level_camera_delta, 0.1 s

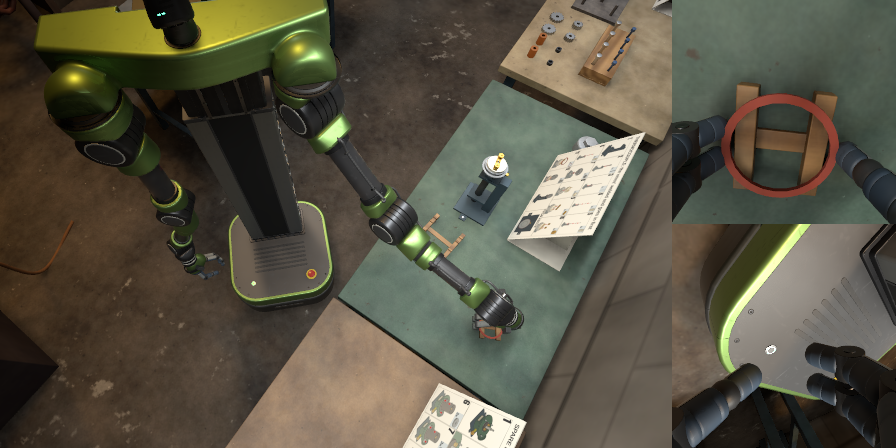R -537 1639 517, 52 84 13, 44 -40 80, 29, tips 0 -24 145, 12 23 147, -12 23 146. L 462 1279 210, 0 100 0, 99 -1 -11, 71, tips 0 43 145, 12 -45 147, -12 -46 147. Base. Camera 2042, -2 92 40, 100 2 0

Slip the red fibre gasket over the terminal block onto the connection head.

R500500500500500500499i500500500m500500500 L500470510500499500485t500493500i500506500m500506500 B500500500
